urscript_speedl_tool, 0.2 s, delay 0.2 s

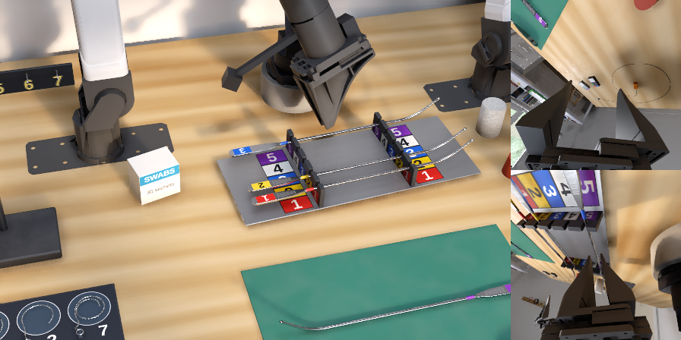R 115 736 913, 46 87 -19, -31 35 89, 16. L 450 679 802, 13 86 -50, 58 34 74, 75. Camera 785, 2 67 74, 100 -3 0

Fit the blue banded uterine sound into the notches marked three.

speedl(in_tool([0.028, -0.012, 0.048, 0.03, 0.02, 0.02]), a=5) # right
rq_move(202) # right
speedl(in_tool([0.000, 0.000, 0.000, 0.00, 0.00, 0.00]), a=5) # left
rq_move(0) # left
